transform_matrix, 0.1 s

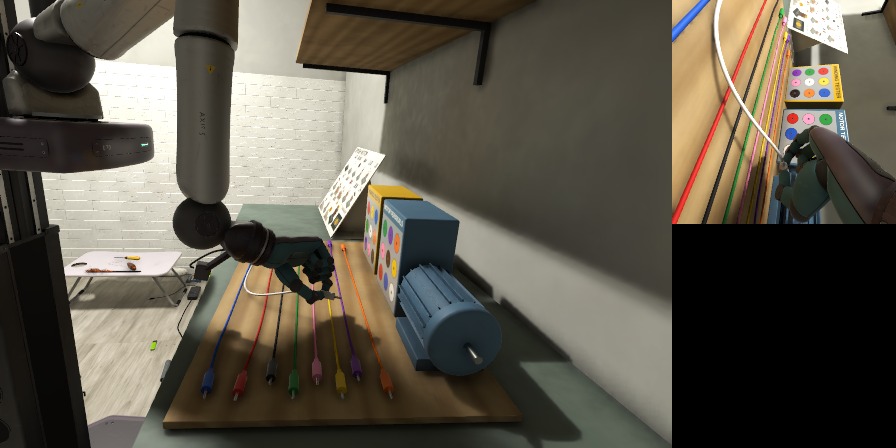R 553 -109 878, 71 -20 -67, 37 92 11, 0, tips 15 37 107, 19 58 109, 6 45 62, -10 43 56, -22 42 51. Base. Camera 557 -652 1154, 0 97 -26, 100 1 6
matrix: -0.601 0.367 0.710 0.553 0.323 0.924 -0.204 -0.109 -0.731 0.107 -0.674 0.878; gripper: 0.000; thumb: 0.015 0.037 0.107; index: 0.019 0.058 0.109; middle: 0.006 0.045 0.062; ring: -0.010 0.043 0.056; little: -0.022 0.042 0.051
base: 0.000 0.000 0.000

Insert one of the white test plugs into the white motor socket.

matrix: -0.670 0.099 0.735 0.591 0.168 0.986 0.020 -0.077 -0.723 0.137 -0.677 0.871; thumb: 0.022 0.066 0.083; index: 0.026 0.029 0.084; middle: 0.006 0.045 0.063; little: -0.021 0.041 0.051
